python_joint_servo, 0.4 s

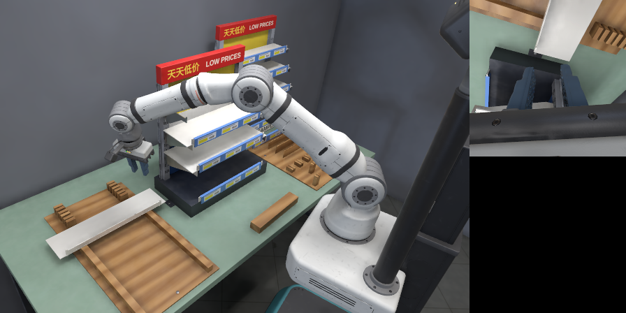R joints -23 50 67 -14 67 108, 689 216 212, 4 -23 -97, 98 19 -1, 30. Torso joints 450. Base. Camera -20 883 937, 40 -72 -57, -84 -53 8
arm.servo_j([-0.406, 0.867, 1.177, -0.248, 1.169, 1.887])
arm.gripper.move(0.030)
torso.move(0.450)
base.move(0.000, 0.000, 0.000)

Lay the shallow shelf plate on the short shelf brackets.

arm.servo_j([-0.445, 1.104, 1.005, -0.221, 1.197, 2.303])
